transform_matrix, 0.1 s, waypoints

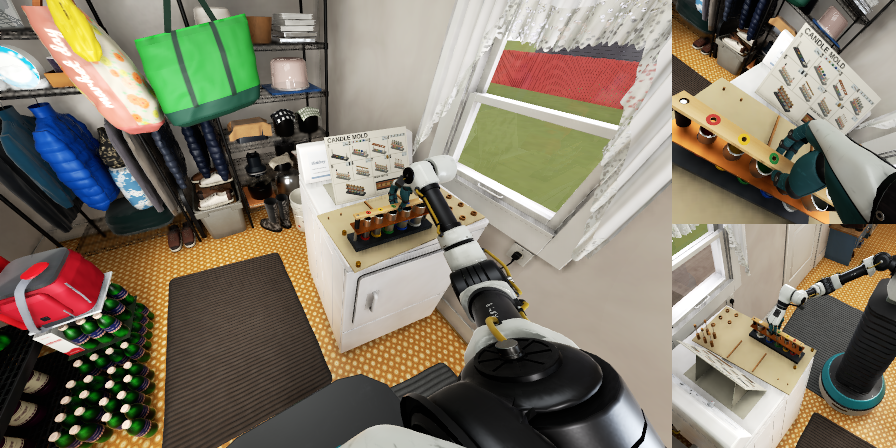R 527 -493 1067, 2 0 -100, 100 -7 2, 19, tips 15 30 124, 24 64 125, 6 64 125, -10 42 56, -22 42 51. Base. Head -26 43. Camera 47 -11 1555, 66 -33 -67, -44 -90 1
matrix: 0.074 0.997 0.020 0.527 0.997 -0.074 0.001 -0.493 0.003 0.020 -1.000 1.067; gripper: 0.019; thumb: 0.015 0.030 0.124; index: 0.024 0.064 0.125; middle: 0.006 0.064 0.125; ring: -0.010 0.042 0.056; little: -0.022 0.042 0.051
base: 0.000 0.000 0.000
head: -0.451 0.752

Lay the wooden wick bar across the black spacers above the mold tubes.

matrix: 0.081 0.997 0.009 0.527 0.997 -0.081 -0.003 -0.493 -0.002 0.009 -1.000 1.061; gripper: 0.004; thumb: 0.016 0.037 0.122; index: 0.023 0.061 0.124; middle: 0.006 0.061 0.124; ring: -0.010 0.041 0.057
head: -0.450 0.749
